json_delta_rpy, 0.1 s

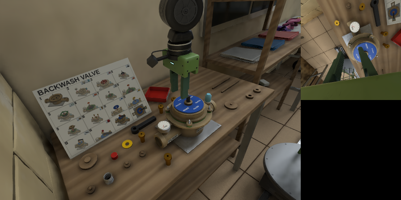R 852 134 240, 0 1 -100, 48 -88 0, 41. Base. Camera 911 567 529, 7 -82 -57, -99 -1 -11

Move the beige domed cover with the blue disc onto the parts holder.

{"arm": {"position": {"x": -10.8, "y": -19.6, "z": -5.1}, "rotation": {"roll": 0.2, "pitch": -0.1, "yaw": 1.6}}}
